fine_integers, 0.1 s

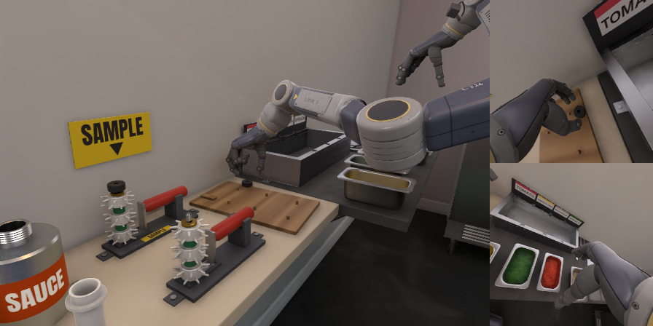R 485 -94 1098, 0 0 -100, 100 0 0, 96, tips 15 -12 123, 21 106 124, 4 106 125, -13 107 122, -28 104 102. L 692 366 855, 0 0 -100, -87 -49 0, 41, tips 15 -19 124, 24 -75 125, 6 -75 125, -10 -40 66, -21 -39 60. Base. Camera 60 867 1133, 75 -58 -30, -61 -79 2
48469,-9358,109806,-22217,-22210,48,9600,1497,-1203,12307,2111,10564,12425,396,10632,12533,-1253,10667,12163,-2814,10436,10223,69202,36645,85487,27123,-15814,-40,4069,1498,-1885,12426,2370,-7452,12528,582,-7455,12542,-1023,-4027,6618,-2097,-3894,5951,0,0,0

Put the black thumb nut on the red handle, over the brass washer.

48489,-9373,109799,-22223,-22216,38,9600,1492,-1200,12307,2112,10562,12425,393,10631,12533,-1256,10666,12164,-2815,10434,10224,69223,36633,85128,27123,-15818,-47,4087,1509,-1871,12426,2367,-7465,12528,583,-7462,12546,-1038,-4071,6557,-2056,-3896,5946,-10,20,-2
